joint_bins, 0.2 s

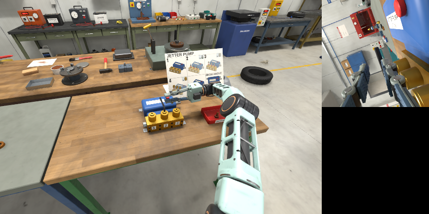R joints 26 79 28 41 48 107 -22, 616 71 1021, -24 97 -5, -8 -7 -99, 26. Torso joints 341. Base. Camera 4 132 1486, 76 -2 -65, -3 -100 0

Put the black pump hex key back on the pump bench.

130 136 132 126 130 129 113 48 128 128 128 128
